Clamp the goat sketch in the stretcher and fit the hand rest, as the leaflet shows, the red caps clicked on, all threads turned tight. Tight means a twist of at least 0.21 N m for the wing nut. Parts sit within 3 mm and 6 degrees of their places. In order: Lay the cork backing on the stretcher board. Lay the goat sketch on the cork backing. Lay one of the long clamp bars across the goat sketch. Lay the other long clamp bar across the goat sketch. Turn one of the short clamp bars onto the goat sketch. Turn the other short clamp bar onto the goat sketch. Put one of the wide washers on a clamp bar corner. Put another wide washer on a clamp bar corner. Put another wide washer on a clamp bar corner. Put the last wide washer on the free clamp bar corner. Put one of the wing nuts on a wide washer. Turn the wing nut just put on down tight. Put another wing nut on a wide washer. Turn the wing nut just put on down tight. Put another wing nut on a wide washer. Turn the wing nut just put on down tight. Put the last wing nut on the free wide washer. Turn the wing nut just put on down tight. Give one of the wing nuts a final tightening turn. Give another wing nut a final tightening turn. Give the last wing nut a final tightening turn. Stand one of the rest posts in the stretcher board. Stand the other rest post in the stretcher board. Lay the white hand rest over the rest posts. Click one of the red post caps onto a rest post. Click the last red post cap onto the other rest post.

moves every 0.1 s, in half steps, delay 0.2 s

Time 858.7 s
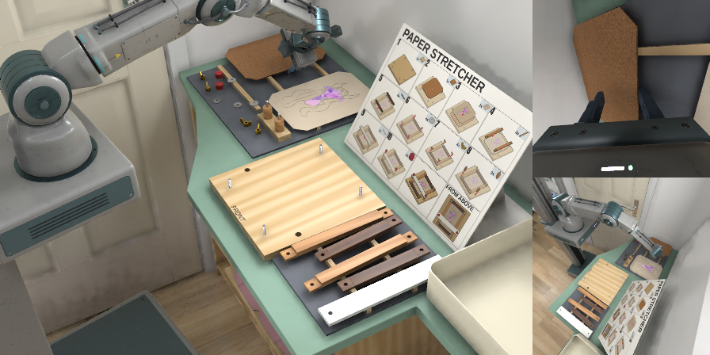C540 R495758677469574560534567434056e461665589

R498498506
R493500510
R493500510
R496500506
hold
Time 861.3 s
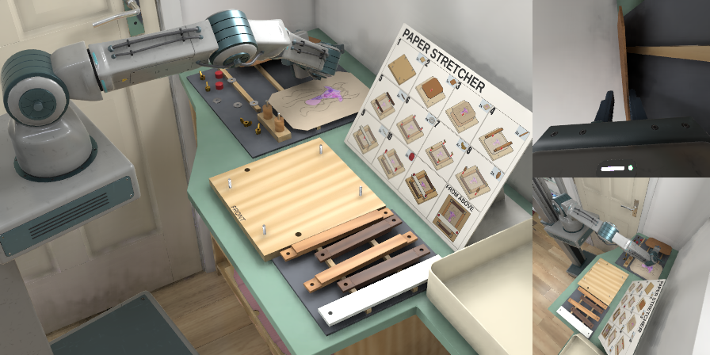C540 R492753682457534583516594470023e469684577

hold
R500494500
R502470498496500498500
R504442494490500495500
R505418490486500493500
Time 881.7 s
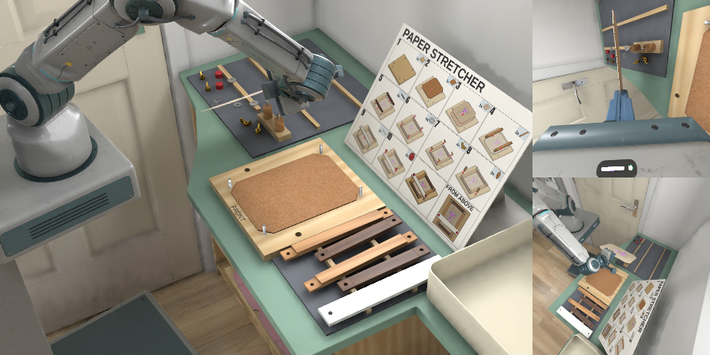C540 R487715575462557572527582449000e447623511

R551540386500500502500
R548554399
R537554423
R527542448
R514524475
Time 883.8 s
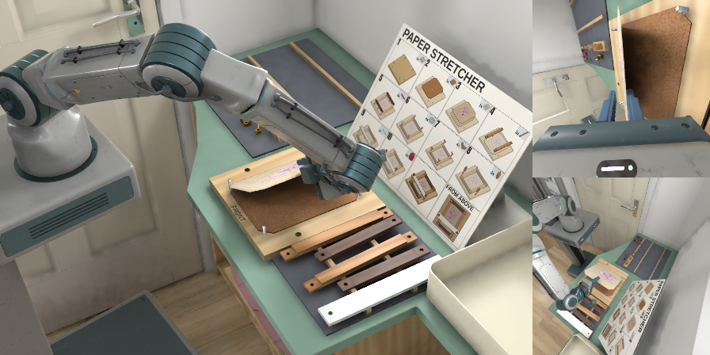C540 R503737539461557572526582449032e457648498

hold
R504510494
R509526483500502498500
R512540475
R512542475
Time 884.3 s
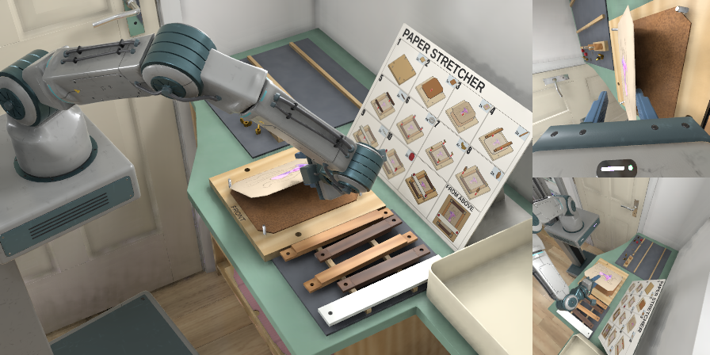C540 R503737539461557572526582449044e457648498

R511540479
R509536483
R507534486
R505530490
R503526490
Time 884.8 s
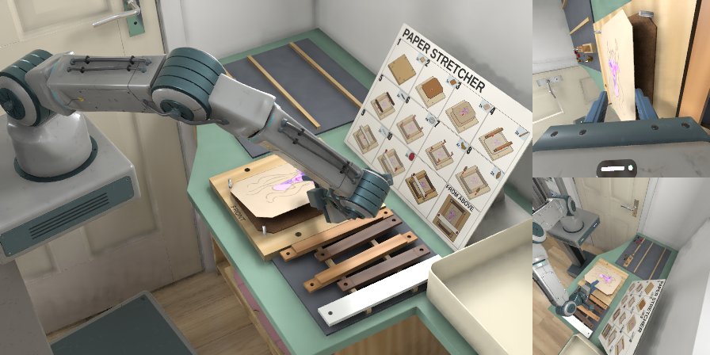C540 R506747533462558573527582449044e460658496

R505520490
R507506486
R509486485
R505478488
R504486494
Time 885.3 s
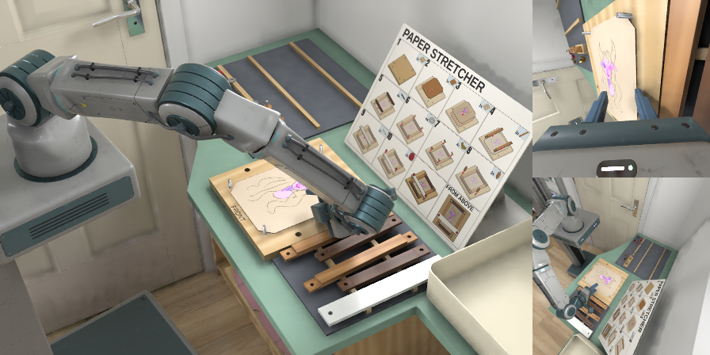C540 R508753530462558572527582449044e461664495

hold
hold
hold
hold
hold
R498500500
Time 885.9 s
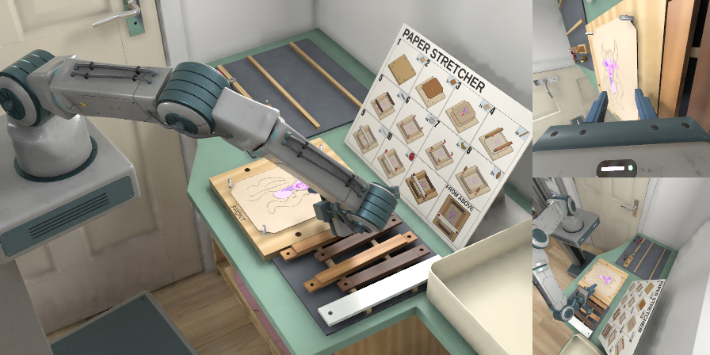C540 R509750528462558572527582449044e461663495

hold
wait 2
R500498498477500489500
R502498496452500477460
R502498494434500466460
R503508490425500461470
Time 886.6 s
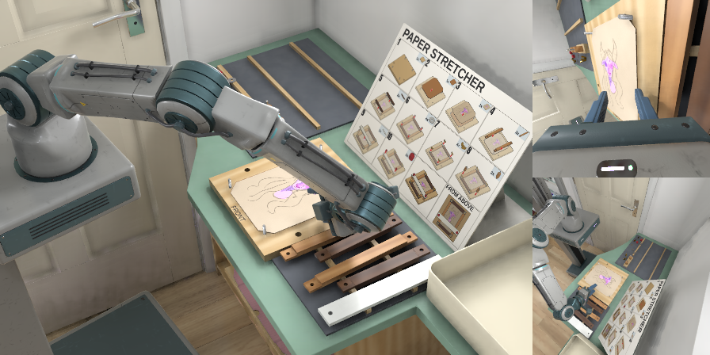C540 R508751528464562569528578445044e460660496

R505512486419500459500
R505514486423500461500
R505520492444500470500
R506526494465500482500
R503522492484500493500
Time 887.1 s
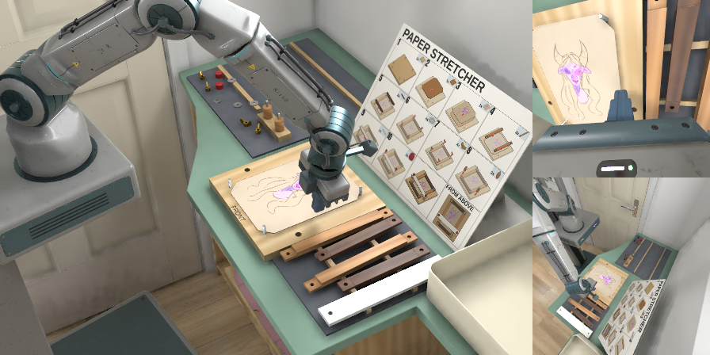C540 R509753526492598516545518412000e455629519

hold
hold
hold
hold
hold
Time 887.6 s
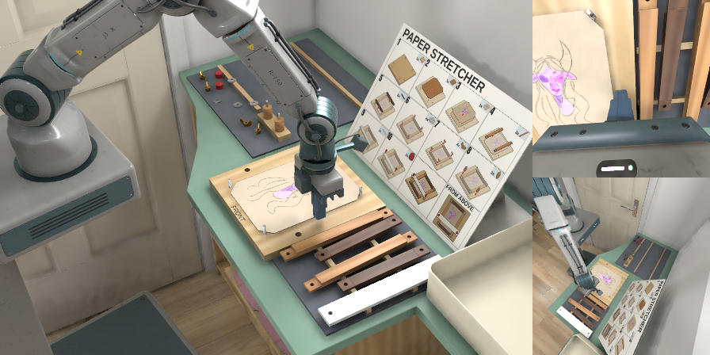C540 R510756524500600500546500411000e456628529

R500500502
R500500504
hold
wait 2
R500508500
R500514500
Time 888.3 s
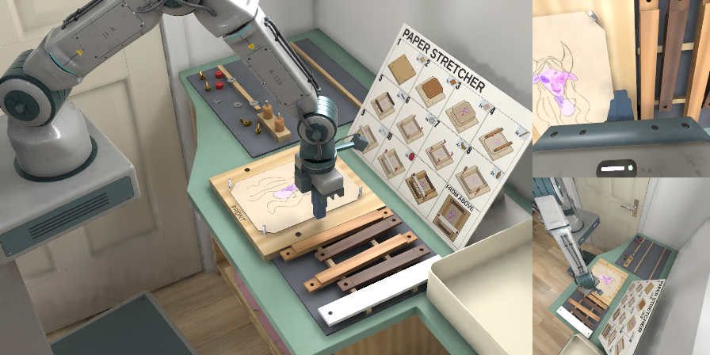C540 R510756525500600500546500411000e456628529

R500518500
R500516500
R500512500
R500504502
R498500504
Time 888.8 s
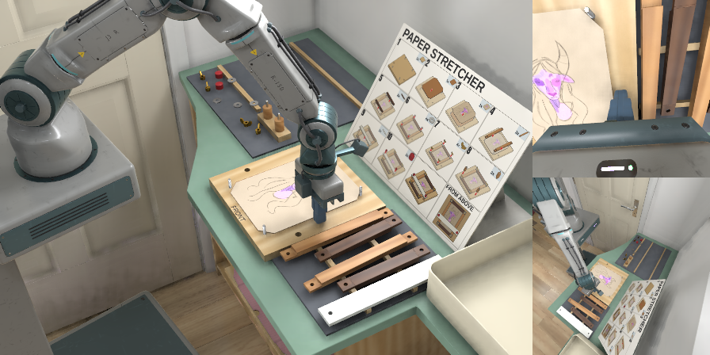C540 R510760525500600500546500411000e458630529

R496498506
R497500508
R497500508
hold
R498498500
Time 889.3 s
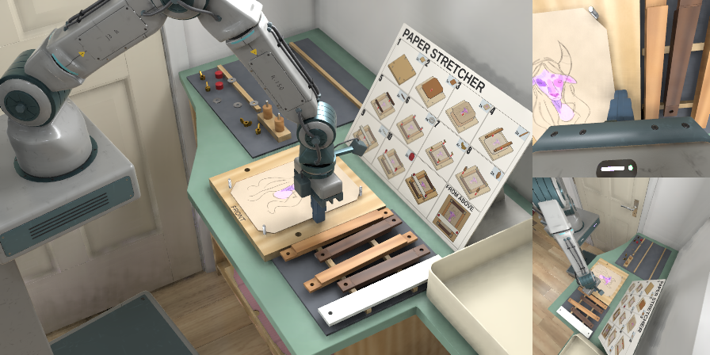C540 R509760526500600500546500411000e458630529

R501490492
R505480488
R505466490
R502460498
R500470500
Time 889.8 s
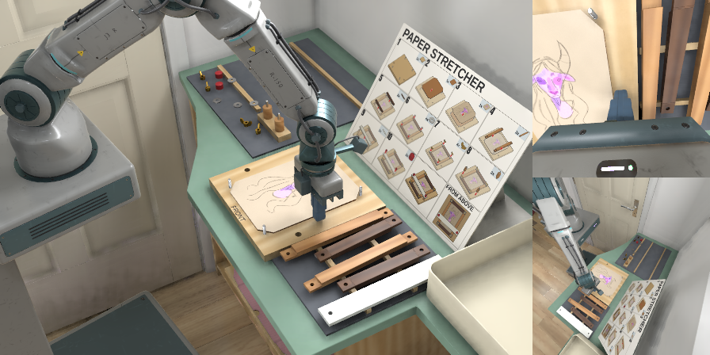C540 R510757525500600500546500411000e457629529

R500490502
hold
R500500500
R498498496498500500534
R491498481
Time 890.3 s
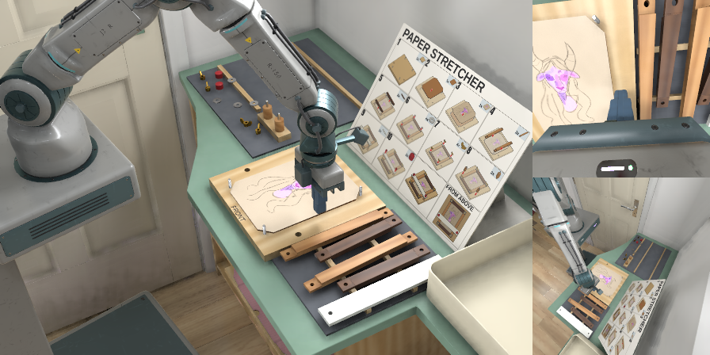C540 R510753525500600500546500411000e455625529

R483500461
R474500438
R469502426
R474508438
R483514459
